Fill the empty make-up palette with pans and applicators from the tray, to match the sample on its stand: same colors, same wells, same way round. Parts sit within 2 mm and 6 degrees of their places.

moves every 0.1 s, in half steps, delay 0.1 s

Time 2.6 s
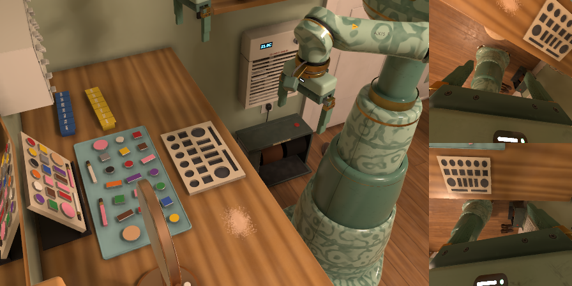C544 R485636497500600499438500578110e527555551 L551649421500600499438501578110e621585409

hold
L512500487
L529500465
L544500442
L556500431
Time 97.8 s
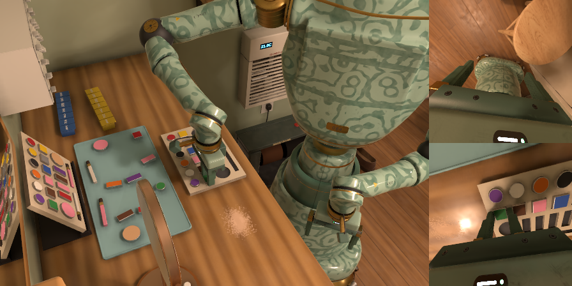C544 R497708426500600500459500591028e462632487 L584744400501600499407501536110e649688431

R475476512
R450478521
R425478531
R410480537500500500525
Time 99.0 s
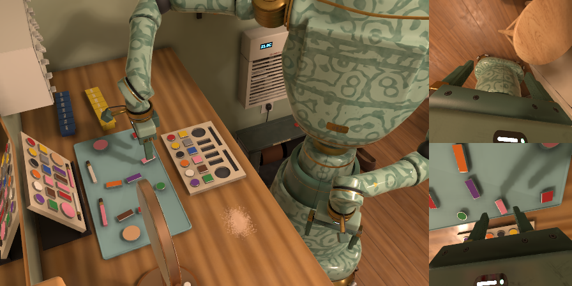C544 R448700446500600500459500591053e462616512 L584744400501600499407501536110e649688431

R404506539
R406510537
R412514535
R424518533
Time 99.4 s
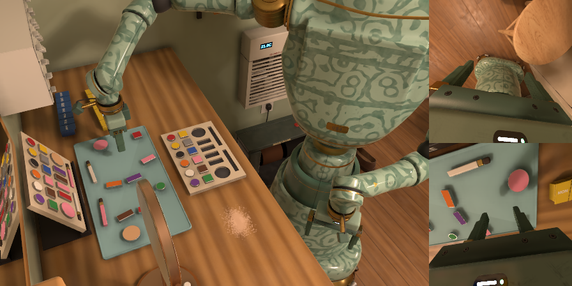C544 R427702454501600500459500591053e461618511 L584744400501600499407501536110e649688431

R445518523
R464514515
R481508506
R494504501
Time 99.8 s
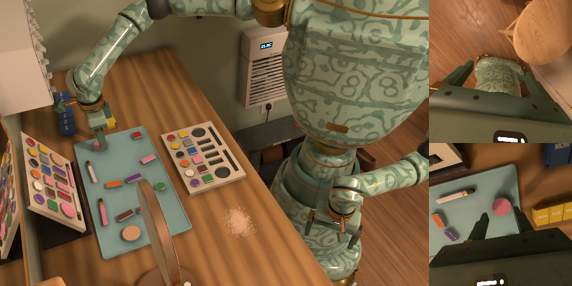C544 R416705458500600500459500591053e461620508 L583744400501600499407501536110e649688431

hold
R500500500500502500500
hold
hold
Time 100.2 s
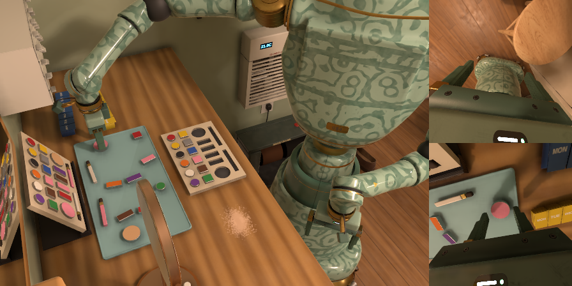C544 R416706459500600500459500591053e461621507 L584744400501600499407501536110e649688431

R502498500
hold
R500502500
R500512500
R502518500
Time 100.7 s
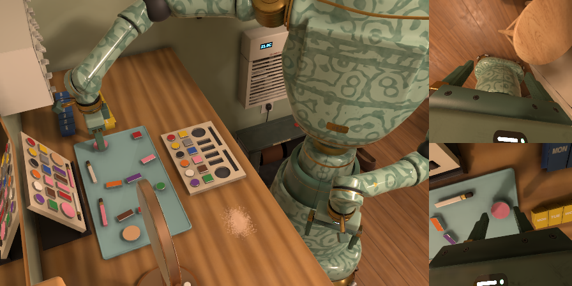C544 R416707458500600500459500591053e461621507 L584744400501600499407501536110e649688431

R502516500
R500512500
R500506502
R502502502
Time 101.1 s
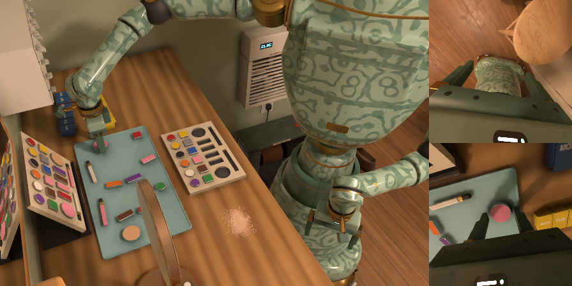C544 R416709458500600500459500591053e461622506 L583744400501600499407501536110e649688431

hold
R500500500
R500500500500500500488
hold
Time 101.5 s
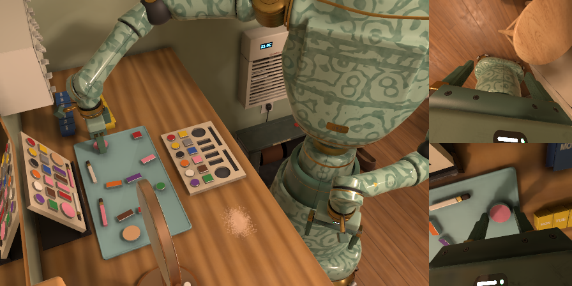C544 R416710458500600500459500591043e461622506 L583744400501600499407501536110e649688431

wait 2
R500498500
R500488500
R502474500
R519472496
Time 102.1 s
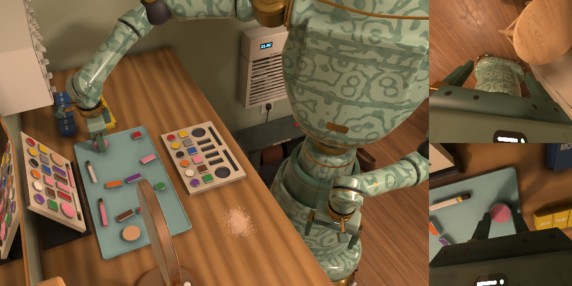C544 R416708458500600500459500591043e461621507 L583744400501600499407501536110e649688431

R539476490
R564480482
R583480476
R593482473
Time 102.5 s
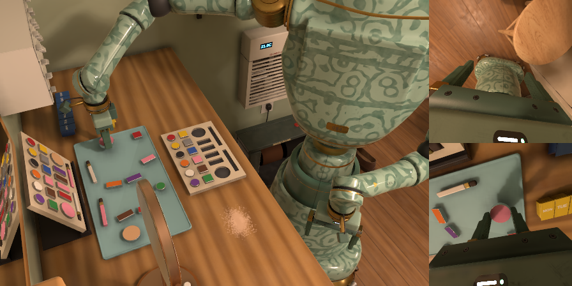C544 R426703456500600500459500591043e462617512 L583744400501600499407501536110e649688431

R597486471
R599490472
R599492474
R599494474
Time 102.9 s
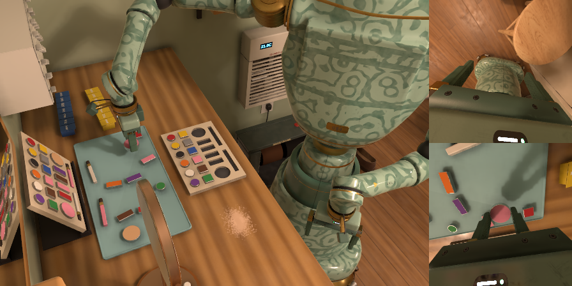C544 R447700450499600500459500591043e462615514 L584744400501600499407501536110e648688431

R599496472
R597498471
R597500471
R599502472e494522461
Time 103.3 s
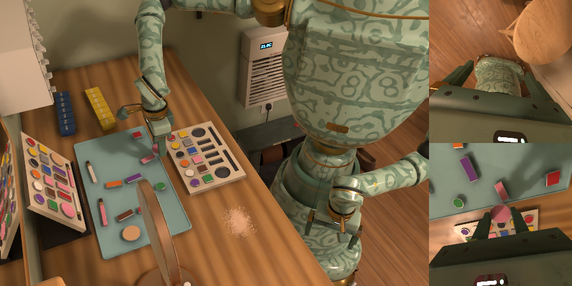C544 R468700444500600500459500591043e461618511 L584744400501600499407501536110e648688431

R599504472
R595506471
R597510473
R591512475
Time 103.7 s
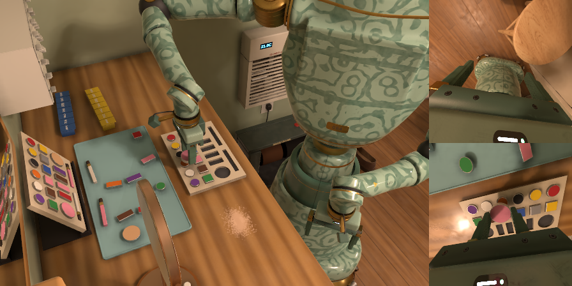C544 R489701438500600500459500591043e461625500 L584744400501600499407501536110e649687431

R585516476
R566518482
R548516487
R529510493e503510472
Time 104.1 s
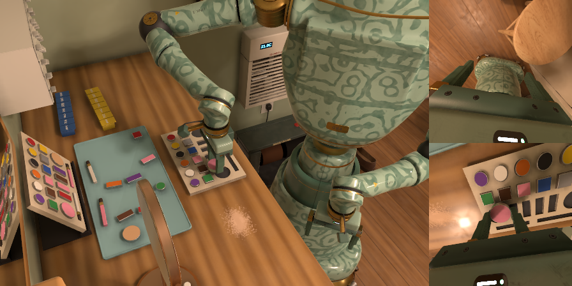C544 R505704434500600500460500591043e462633489 L584744400501600499407501536110e648687431

R512504497e502502484
R504500498
hold
hold
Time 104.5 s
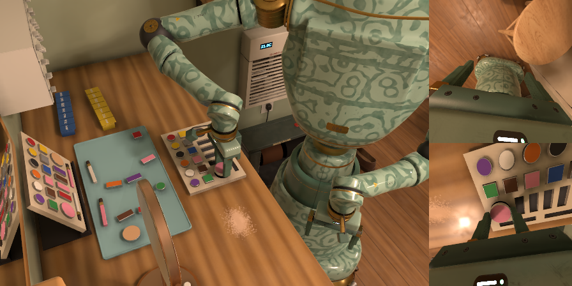C544 R508706433500600500459500591043e462633487 L584744400501600499407501536110e649688431

hold
R500504502
R500508502
R500510502
R500510500
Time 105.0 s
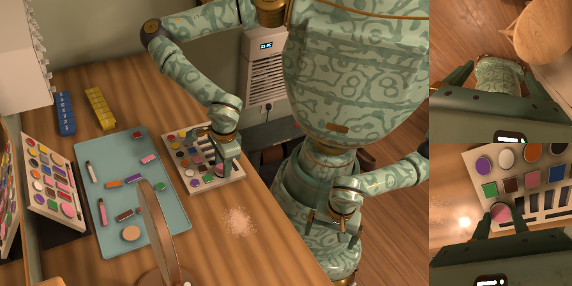C544 R508707433501600500459500591043e462633487 L584744400501600499407501536110e649688431

R500510500
R502508500
R502506500
hold
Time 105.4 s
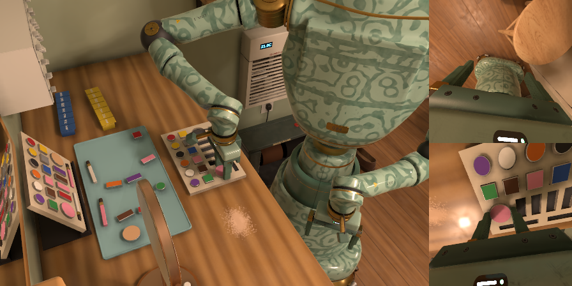C544 R508709433500600500459500591043e463634487 L584744400501600499407501536110e649688431

hold
R500502502500500500503
hold
R500498500
R500488500
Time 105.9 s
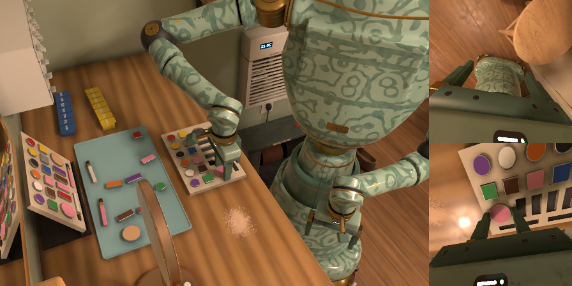C544 R508709433500600499459501591046e463634487 L584744400501600499407501536110e649688431

R498476498
R483472490
R464476478500502500500
R445480464502506500500
